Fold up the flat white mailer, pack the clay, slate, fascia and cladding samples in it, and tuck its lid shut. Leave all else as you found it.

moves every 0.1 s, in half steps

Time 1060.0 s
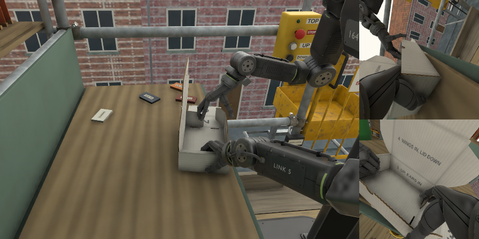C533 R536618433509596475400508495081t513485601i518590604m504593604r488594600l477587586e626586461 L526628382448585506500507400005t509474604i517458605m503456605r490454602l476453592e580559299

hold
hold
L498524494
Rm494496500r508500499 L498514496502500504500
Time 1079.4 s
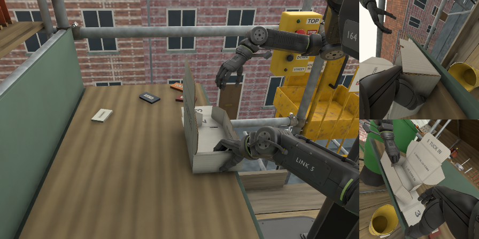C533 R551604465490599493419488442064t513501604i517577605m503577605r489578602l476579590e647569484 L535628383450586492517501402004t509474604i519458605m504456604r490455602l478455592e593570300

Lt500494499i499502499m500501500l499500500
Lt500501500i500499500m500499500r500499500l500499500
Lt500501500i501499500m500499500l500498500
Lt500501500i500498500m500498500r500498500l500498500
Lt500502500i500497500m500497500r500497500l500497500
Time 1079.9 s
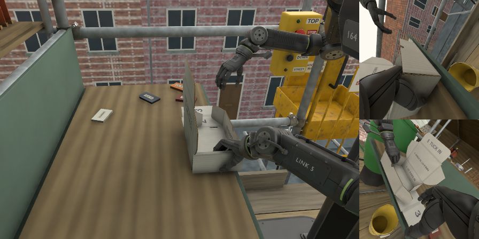C533 R551604465490599493419488442064t513501604i517577605m503577605r489578602l476579590e647569484 L535628384450586492517501402008t509476604i519456605m503455605r490454602l478453592e593570300

Lt500505499i501492500m500492500r500492500l500493500
Lt502508499i500485500m500489500l500489500
Lt503508500i499488501m500490501r500492500
Lt503503501i498492501r500494500l499494499
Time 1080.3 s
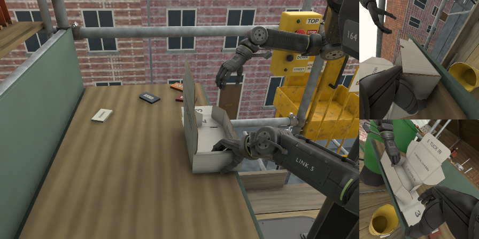C533 R551604465490599493419488442064t513501604i517577605m503577605r489578602l476579590e647569484 L535628384450586492517501402024t510482604i520445605m503446605r490447602l478444592e593570300

Lt502498501i498498500l499496499
Lt501495500m500499500
Lr500499500
Lt500498500
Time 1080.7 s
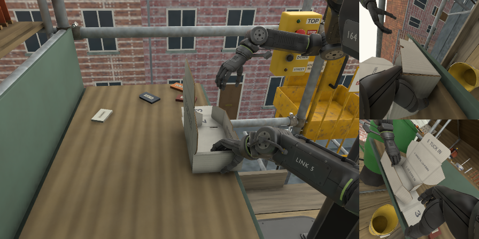C533 R551604465490599493419488442064t513501604i517577605m503577605r489578602l476579590e647569484 L535628384450586492517501402027t513480604i518441605m503441605r490441602l477439591e593570300

L504494498
L502470498
L500440498
L496416496
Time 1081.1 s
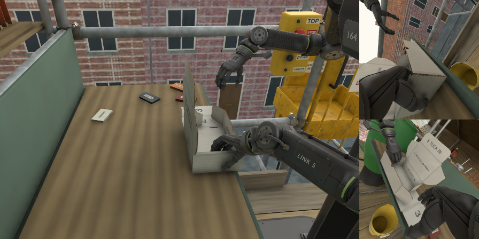C533 R551604465490599493419488442064t513501604i517577605m503577605r489578602l476579590e647569484 L535623383450586492517501402026t513480604i518441605m503441605r490441602l477439591e592569299

L494406498502498500500
L492412506506488496500
L489426518514474493500
L487448533522458489500
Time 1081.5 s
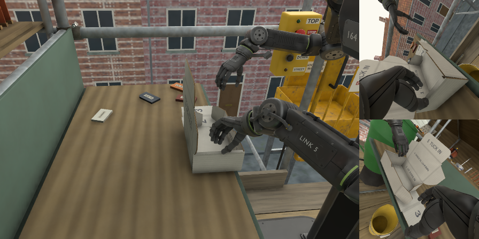C533 R551604465490599493419488442064t513501604i517577605m503577605r489578602l476579590e647569484 L534609385453588492526506404026t513480604i518441605m503441605r490441602l477439591e590566297

L486472541529448485500
L486486547533442483500
L484494547535440483500
L484494547535438483500
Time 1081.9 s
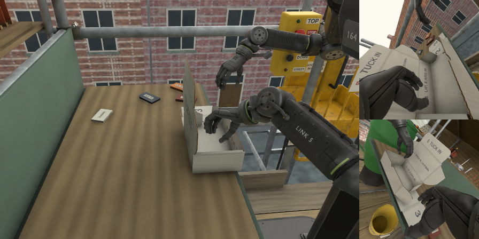C533 R552604465490599493419488442064t513501604i517577605m503577605r489578602l476579590e647568484 L531606392462592495552517416026t513480604i518441605m503441605r490441602l477439591e593574308

L484496547535438483500
L486496547535438483500
R504502498 L486500545533440483500e530534591
R506516494 L488514544531444485500
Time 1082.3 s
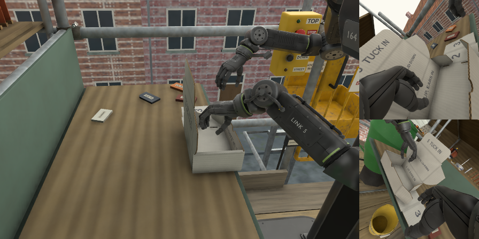C533 R552604465490599493419488442064t513501604i517577605m503577605r489578602l476579590e647569484 L528606401474596503582524448026t513480604i518441605m503441605r490441602l477439591e598582322

R510534488 L488532538527450487500
R515548485 L493556526518466493500
R517554485 L498574512510482496500
R517556485 L502584504
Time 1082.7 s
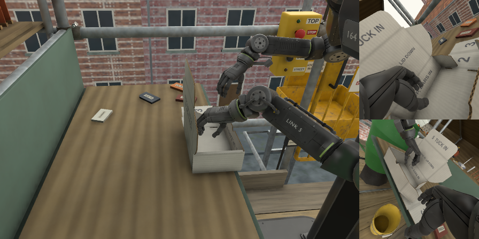C533 R554612463490599493419488442064t513501604i517577605m503577605r489578602l476579590e649570481 L527616405477597508591524467026t513480604i518441605m503441605r490441602l477439591e603585333

R515552485 L504584498
R510536488 L504568498
L504550498
L502534500
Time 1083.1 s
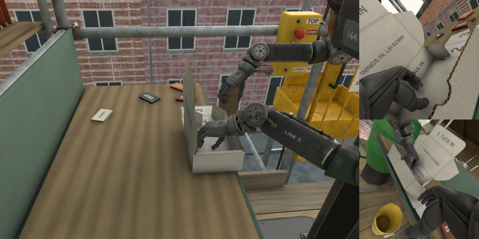C533 R555618462490599493419488442064t513501604i517577605m503577605r489578602l476579590e650570478 L527627405477597508591524467026t513480604i518441605m503441605r490441602l477439591e606586335

L502526500
hold
hold
hold
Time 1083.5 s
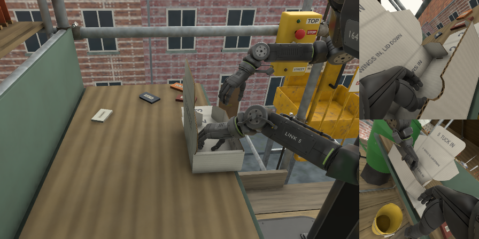C533 R555617462490599493420488442064t513501604i517577605m503577605r489578602l476579590e650570478 L528628405477597509591524467024t512478604i518441605m503441605r490441602l477439591e606586335

R498500500 Lt501503501
Lt502503501
hold
Lt502504501
hold
R496500500 Lt503505502
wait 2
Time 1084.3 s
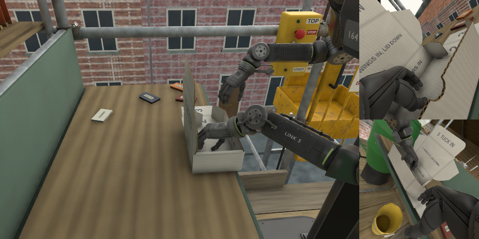C533 R555618462490599493419488442064t513501604i517577605m503577605r489578602l476579590e650571478 L528628405478597509591524467024t512478604i518441605m503441605r490441602l477439591e606586335

R498500500 L498512498t503506501
Lt503506501
hold
Lt503506501
R488506496
R468518489 Lt504507501
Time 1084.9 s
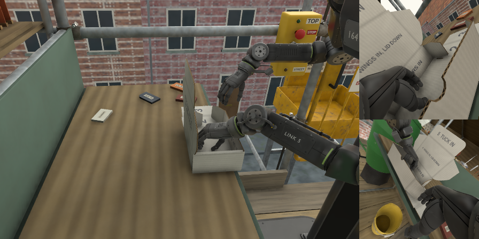C533 R554618462490599493419488442064t513501604i517577605m503577605r489578602l476579590e649571478 L527628405478597509591524467025t512479604i518441605m503441605r490441602l477439591e606586335

R453522480
R445516476
R445508468e449530484
R446502458 Lt504507502
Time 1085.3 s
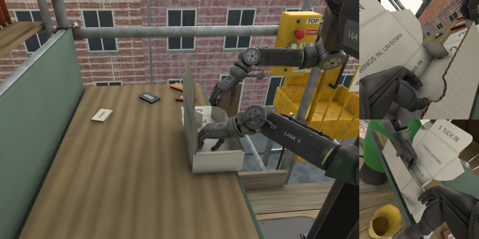C533 R547621458490599493420488442064t513501604i517577605m503577605r489578602l476579590e642575477 L527628405478597509591524467025t512479604i518441605m503441605r490441602l477439591e606586335

R450500448
R457504436
R473506429 Lt504508501
R489508423 Lt504508501
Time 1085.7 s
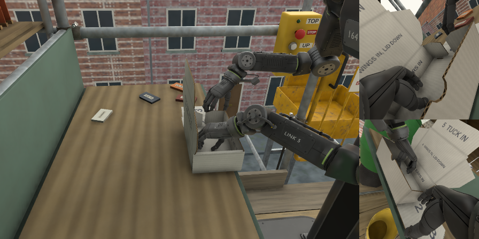C533 R539622447490599493419488442063t513501604i517576605m503577605r489578602l476579590e635580472 L527628405478597509591524467025t512479605i518441605m503441605r490441602l477439591e606586335

R509506424
R529506429i501501500
R540504440e540504458
R546504454 Lt504508501
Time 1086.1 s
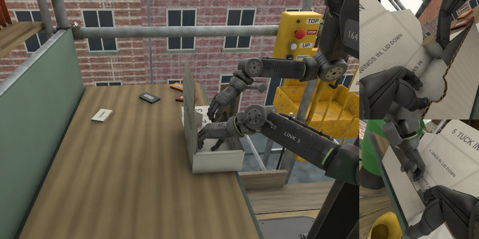C533 R544622436490599493419488442063t513501604i518577605m503577605r489578602l476579590e638582466 L527628405478597509591524467026t513479604i518441605m503441605r490441602l477439591e606586335

R537502469
R525502485
R510500494
hold
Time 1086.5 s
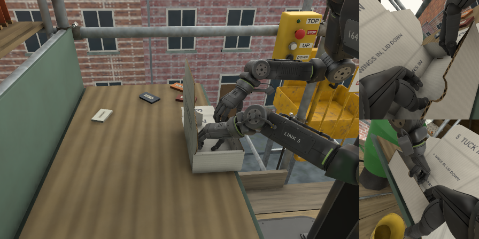C533 R548623433490599493419488442064t513501604i518578605m503577605r489578602l476579590e642581463 L527628405478597509591524467026t513479604i518441605m503441605r490441602l477439591e606586335

Lt504509502
hold
R498496502t500497500i500503500m500503500r500503500l500502499
R492470504i500504500m500504500l500503499
R486438509500500502500
R481414521496498506500
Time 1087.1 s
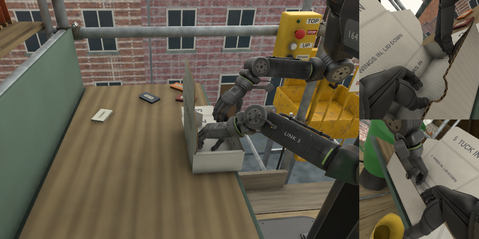C533 R547620433490599493419488442069t513498604i518581605m503580605r489580602l477580590e641581464 L527628405478597509591524467025t513479605i518441605m503441605r490441602l477439591e606586335

R482408537489498514500e494488538
R491424564477494529500e526470551 Lt503510501
R500444588466494545500i500499500e554454554
R506462606458494554500e560452547
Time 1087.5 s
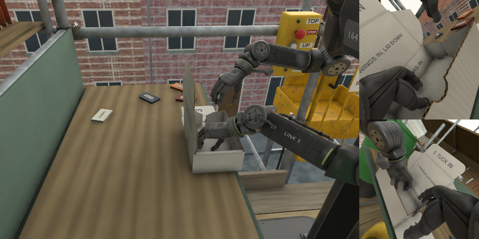C533 R545605442478596482424471442070t513498604i518581605m503581605r489581602l476582589e644577471 L527628405478597509591524467026t513480605i518441605m503441605r490441602l477439591e606586335

R505476616456496558500e545472514 Lt503510500
R501506610455500560500e513508469
R498540592455502560500e477540437
R495582562458502556500e445552436
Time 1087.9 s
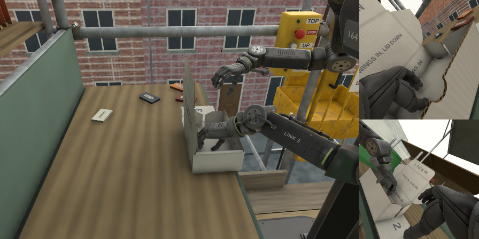C533 R545603457454580461438439450070t513498604i518581605m503581605r489581602l476582589e648576470 L527628405477597509591524467026t512480604i518441605m503441605r490441602l477439591e606586335

R493612534462502550500e420550453
R487614515472504537500e415538472
R486600503485504521500e424524491 Lt503510502
R488564500e452512502
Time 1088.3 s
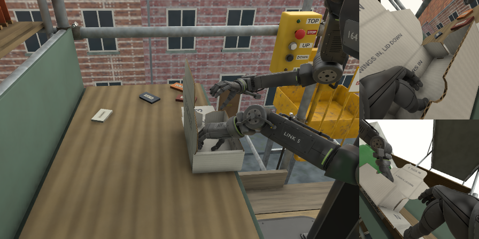C533 R542621462434553447458415466070t513498604i518581605m503581605r489581602l476582589e635583463 L527628405477597509591524467027t513480604i518441605m503441605r490441602l477439591e606586335

R494534498 Lt504509502
hold
Lt504509502
Lt504509502
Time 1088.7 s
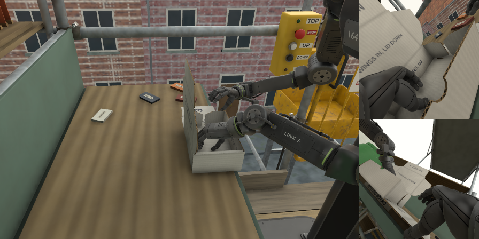C533 R541625462434553447459415467070t513498604i518581605m503581605r489581602l476582589e632584464 L527628405478597509591524467026t513480604i518441605m503441605r490441602l477439591e606586335

hold
hold
R484500497 Lt504509501
R468498497
R458492496
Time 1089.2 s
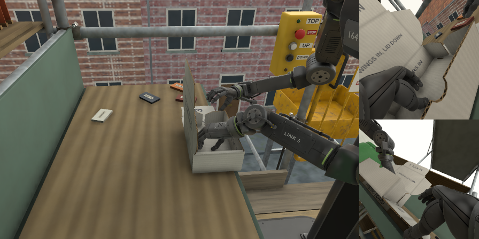C533 R540625462434553447459415466070t513498604i518581605m503581605r489581602l476582589e630584464 L527628405478597509591524467026t513479605i518441605m503441605r490441602l477439591e606586335

R458482496
R468460495
R480440493
R489424484500500498500
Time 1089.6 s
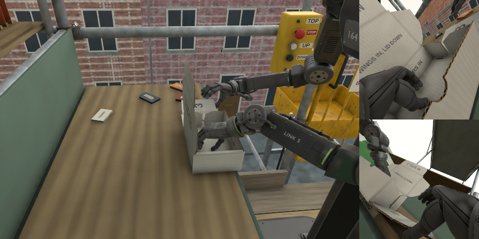C533 R534620461434554447458416466072t514496604i518581605m503581605r489581602l476582589e629584465 L527628405478597509591524467026t513480604i518441605m503441605r490441602l477439591e606586335

R491416472502500498500e544488506
R494416454504500496500t498503501
R496420440504500494500t498504501
R499430426504500494500t498505501
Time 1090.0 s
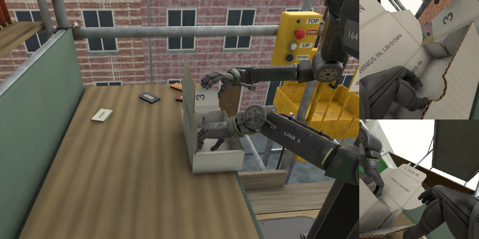C533 R533605454436557449456418464072t512497604i518581605m503581605r489581602l476582589e636582465 L527628405477597509591524467025t513479604i518441605m503441605r490441602l477439591e606586335

R499440420504500494500 Lt504510501
R500456414504500494500t499504500
R500470412506500494500e520494499
R499486420508500490500t501503500
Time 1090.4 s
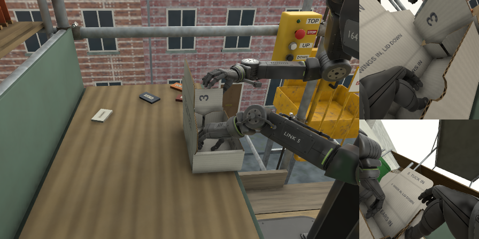C533 R533598440438561451452421461069t510499604i518581605m503581605r489581602l476582589e641581465 L527628405477597509591524467026t513479604i518441605m503441605r490441602l477439591e606586335

R499500432511500484500
R496512446517502477500t502502501
R494518458521504471500t503501501
R491524466523508467500e476484551
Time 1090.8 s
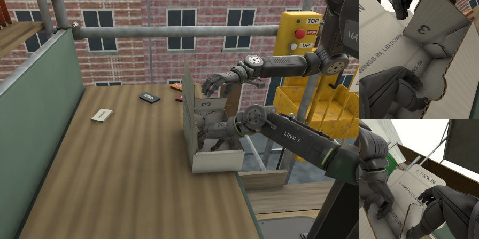C533 R533600432447574459442433455068t507500605i518581605m503581605r489581602l476582589e641578472 L527628405477597509591524467025t513479604i518441605m503441605r490441602l477439591e606586335

R489526470525512465500t507500500e474508501
R485528475528514461500t508498500e474532449
R483526481530518457500t509497500e465544423
R482524489530518453500t510497500e455542422
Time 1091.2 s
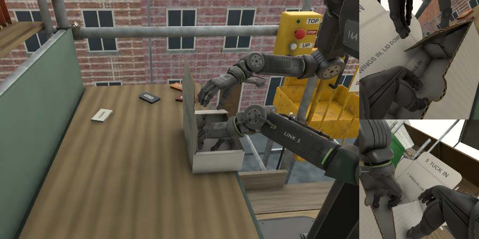C533 R531605428462589475426455450068t509500604i518581605m503581605r489581602l476582589e636581468 L527628405477597509591524467026t513480604i518441605m503441605r490441602l477439591e606586335

R484520493528518455500t511497500
R490514498519514467500t510497500
R496508504
R499506528504504490500t506498500
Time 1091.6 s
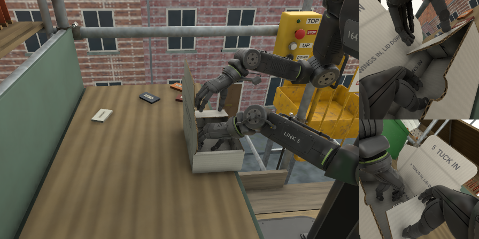C533 R530606428477596487417474451069t516499605i518581605m503581605r489581602l476582589e629585460 L527628405478597509591524467026t513480604i518441605m503441605r490441602l477439591e606586335

R502504556t504498500
R498506588498498500500t501497500
R498510608494494508500t498498500
R497514618491490514500t496500500e519460583
